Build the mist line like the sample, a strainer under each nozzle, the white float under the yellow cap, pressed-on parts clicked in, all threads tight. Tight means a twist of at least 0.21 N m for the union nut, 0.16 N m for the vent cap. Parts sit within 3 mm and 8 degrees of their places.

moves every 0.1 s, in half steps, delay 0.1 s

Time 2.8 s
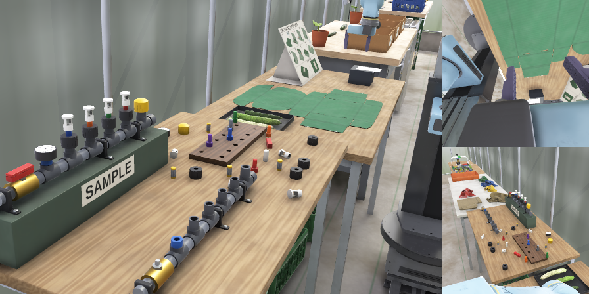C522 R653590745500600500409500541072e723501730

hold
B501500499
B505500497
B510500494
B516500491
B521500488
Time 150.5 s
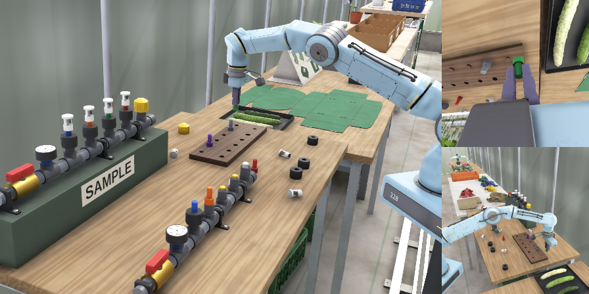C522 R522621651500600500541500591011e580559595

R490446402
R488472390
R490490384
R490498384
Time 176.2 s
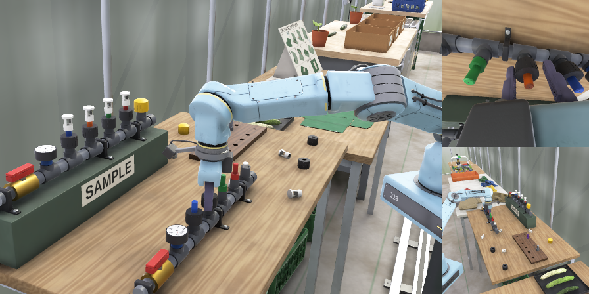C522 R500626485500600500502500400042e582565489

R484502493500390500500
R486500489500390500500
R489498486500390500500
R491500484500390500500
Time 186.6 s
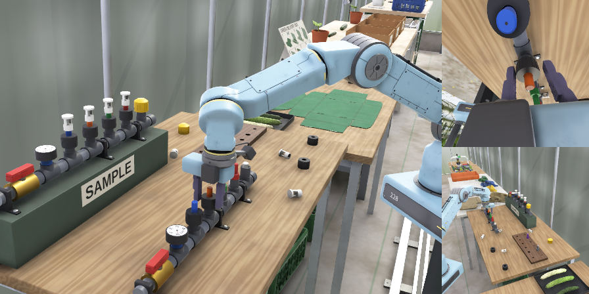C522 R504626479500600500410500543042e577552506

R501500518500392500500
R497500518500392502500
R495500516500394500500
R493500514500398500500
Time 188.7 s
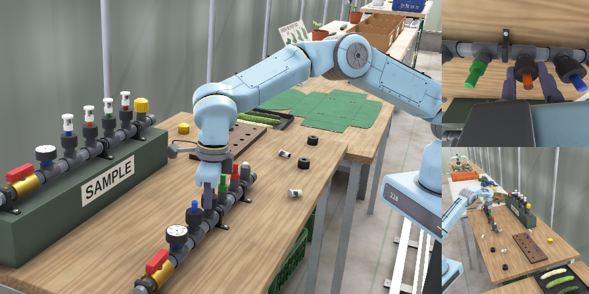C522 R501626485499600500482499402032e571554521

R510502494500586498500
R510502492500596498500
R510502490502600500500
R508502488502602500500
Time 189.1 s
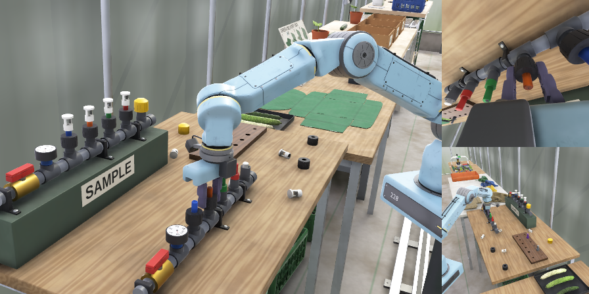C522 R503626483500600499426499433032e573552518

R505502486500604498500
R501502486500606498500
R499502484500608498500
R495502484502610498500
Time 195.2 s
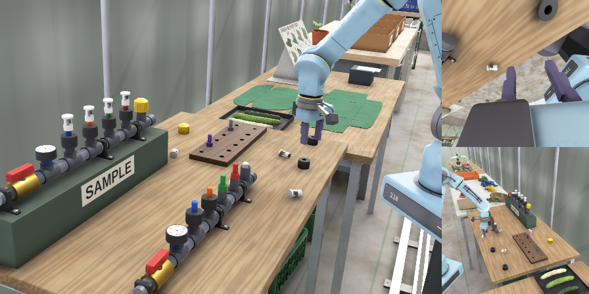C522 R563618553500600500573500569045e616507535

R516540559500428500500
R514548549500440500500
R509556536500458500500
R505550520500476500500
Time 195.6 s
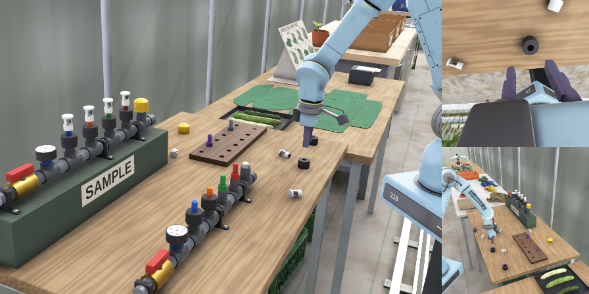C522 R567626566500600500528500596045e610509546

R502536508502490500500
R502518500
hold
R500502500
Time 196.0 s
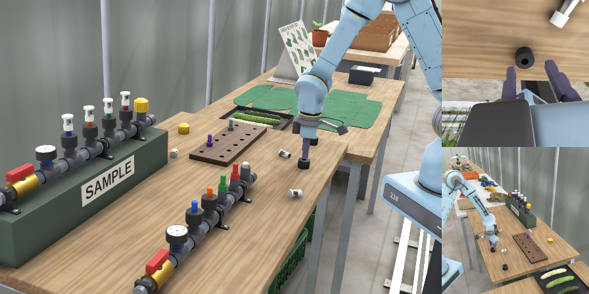C522 R568634568500600500517500599045e604513550

hold
hold
hold
R500508500
R500516498500498502500
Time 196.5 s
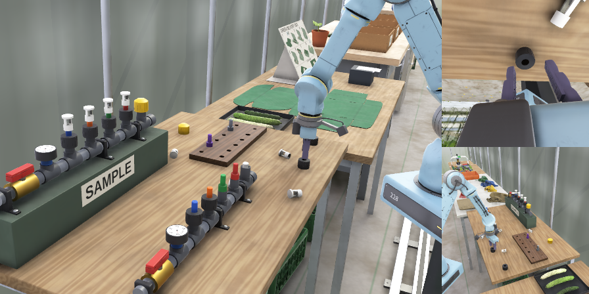C522 R568635568500600500517499599045e604513550

R500528498
R500534500
R500528502
R500518504
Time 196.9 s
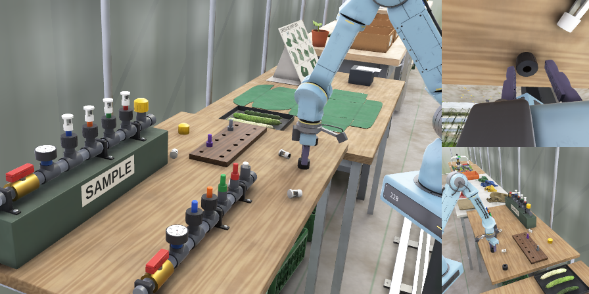C522 R568640568500600501516500599045e600516552

hold
hold
hold
R500500500500500500482
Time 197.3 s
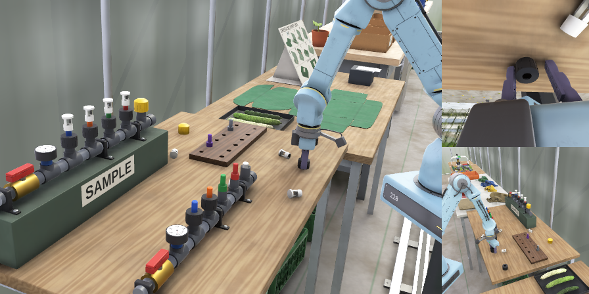C522 R568643569500600500516500599045e598517553

hold
hold
hold
hold
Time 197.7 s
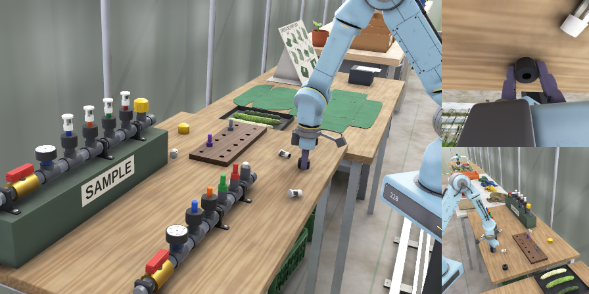C522 R568643569500600500516500599032e598517553

hold
R500498500500500500493
R500488500
R498472498
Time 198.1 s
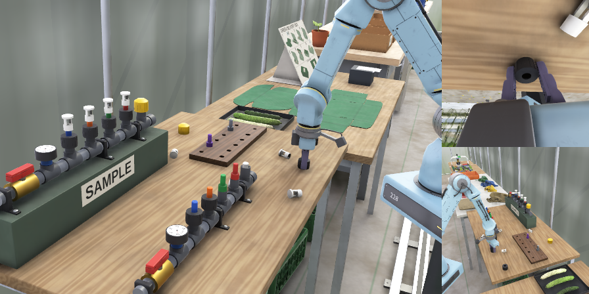C522 R568642569500600500516500599032e599517553

R496448494500494500500
R490428488500484500504
R477418473498464498500
R462420455500444498500
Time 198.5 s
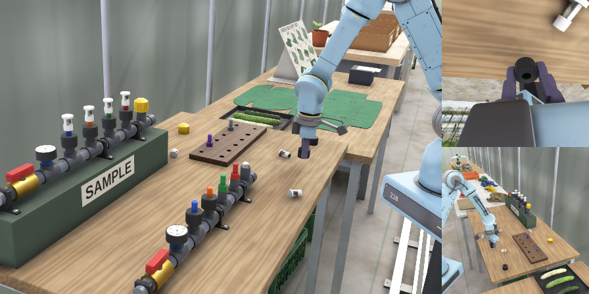C522 R566632567499600500510500599032e606511550

R454436446500432500500
R454458444500428500500
R450476444500426500500
R450484442498428500500
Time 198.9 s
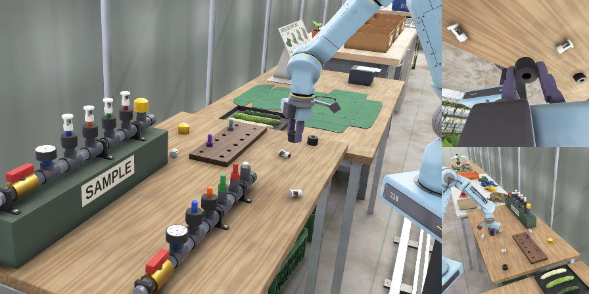C522 R557618557500600500462500593032e613508546

R452486442498428500500
R452488444500428500500
R452490442500426500500
R452490442500426500500e472518489
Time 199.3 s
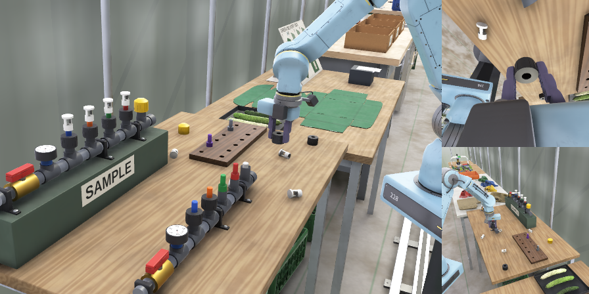C522 R546614544500600500419500558032e608510545

R452488444498426500500e470518489
R450488442498426500500
R452488444500428500500
R452488442500428500500
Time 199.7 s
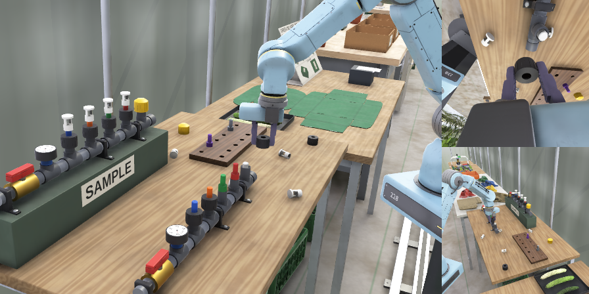C522 R535612531501600500400501505032e601515543

R452488442498426502500
R450490444498426502500
R450490444500426500500
R452492444500428500500
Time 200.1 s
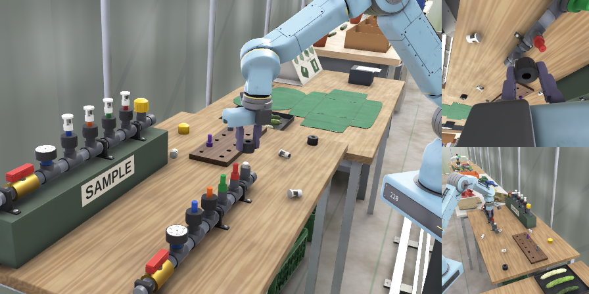C522 R524609519500600500413500451032e593521541

R452494444500428500500
R454498446500428500500
R460508452500438500500
R469514465498454500500
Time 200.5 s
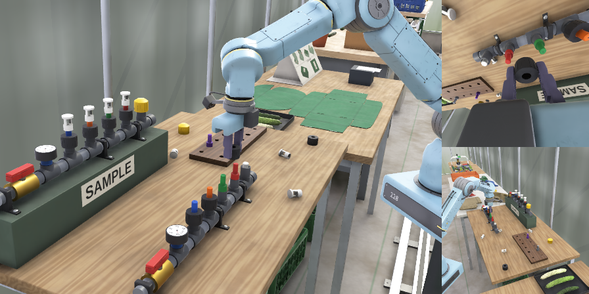C522 R513608506500600501452501412032e583531538

R481518479498472500500
R492520490500488500500
R498512496
R500504500500498502500
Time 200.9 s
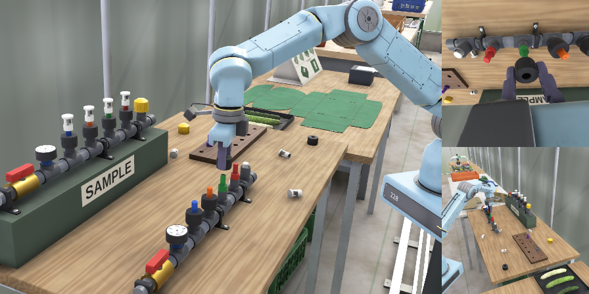C522 R509612501501600500474501403032e578537535

hold
hold
hold
hold
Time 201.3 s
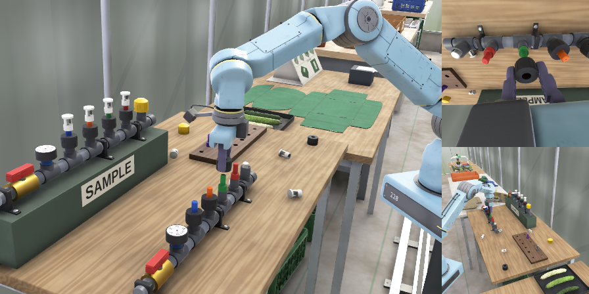C522 R509612501500600500475500403032e579537535

hold
R498512498500500498500
R498526498
R498538498
R500540500498500500500
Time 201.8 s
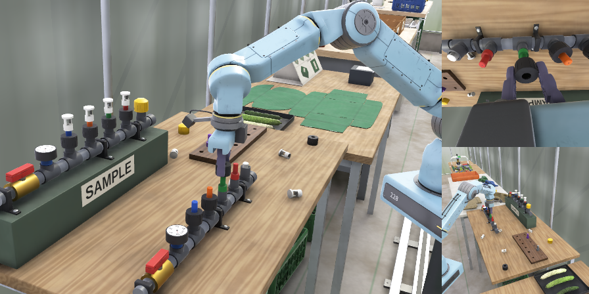C522 R508616501501600500475500403032e577538535

R500540500
R500536500
R502528500
R502518500
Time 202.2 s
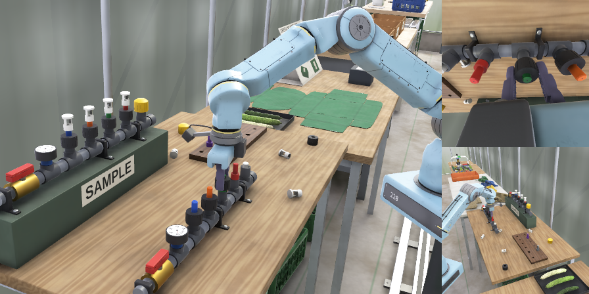C522 R509624500501600499475500403032e575542535

hold
hold
hold
R504502498502534500492
R508500496502570500500
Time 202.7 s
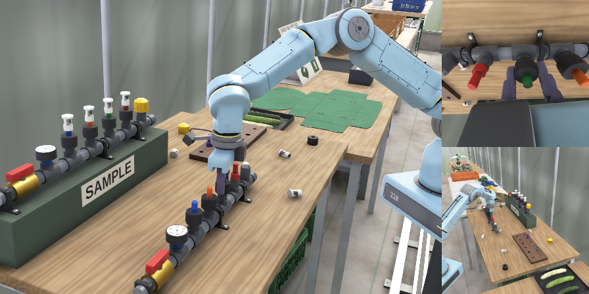C522 R509625500501600499475499403032e575542535

R510500494502590500500
R510500492502600500500
R508500490502604500500
R506500488502604500500
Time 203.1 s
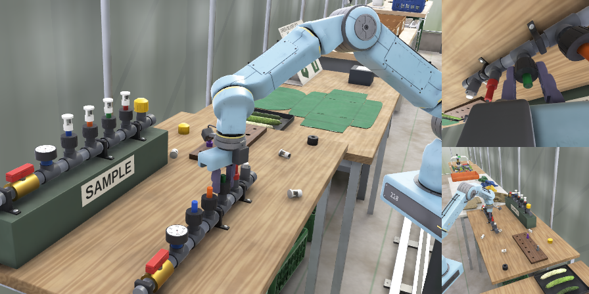C522 R511625499500600499417500445032e578539529

R501500486500606498500
R499500486500608498500
R495500486500610498500
R493500486500614498500
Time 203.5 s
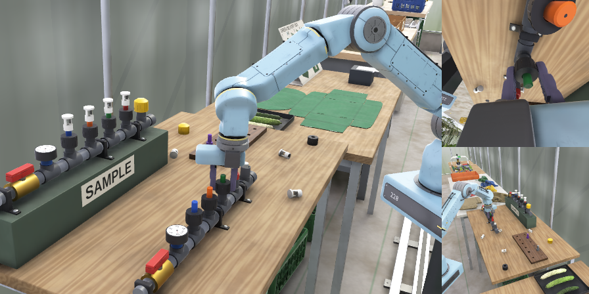C522 R512625496500600499401500512032e580538523

R490500488500614498500
R488500490500614498500
R486502493500616498500
R484500495500614498500
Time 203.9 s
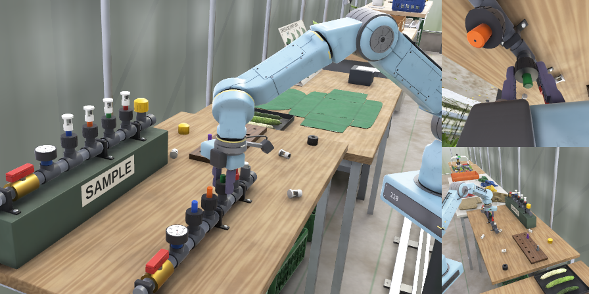C522 R510625493499600500455500589032e582541513

R484502499500616498500
R484502503500616500500
R484500507500616500500
R486500509500614500500
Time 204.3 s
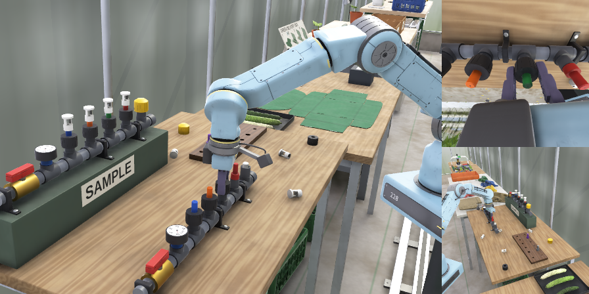C522 R507625493499600500530500595032e582544507

R488500510500614500500
R492500512500616500500
R495500514500614500500
R499502516500614500500e505520472
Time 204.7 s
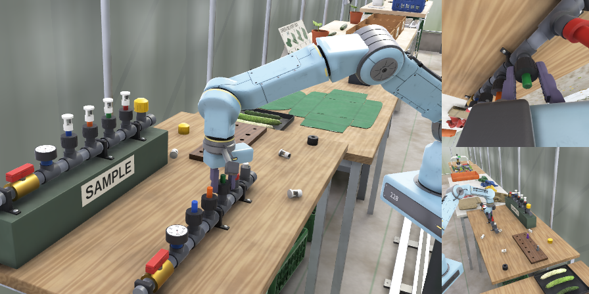C522 R504626495499600501593500538032e582549502

R503500516500614500500e507518470
R505502514500614500500e507516472
R508502512500616500500e509516472
R510502510498614500500e511518470
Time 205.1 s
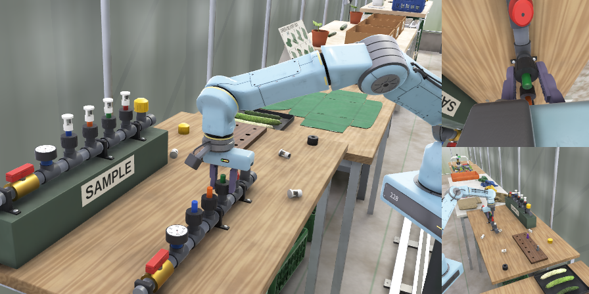C522 R504626499500600501588500453032e583553496

R512502508498614500500
R514502505500614500500
R514502501500608500500
R512500498500592500500
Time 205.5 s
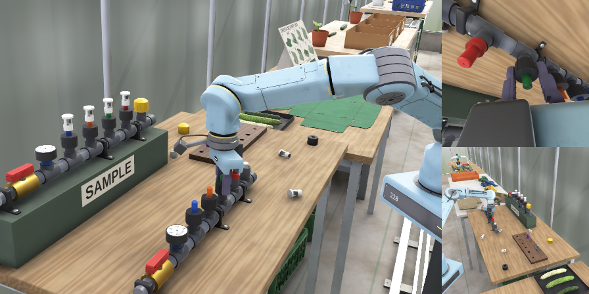C522 R507626501500600501510500401032e587558487

R508500498500564500500
R504500498498530500500
hold
hold
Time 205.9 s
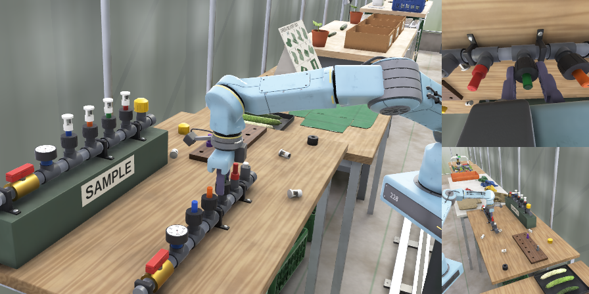C522 R509626501500600500471500404032e588560484

R500500498500498500510
hold
hold
hold
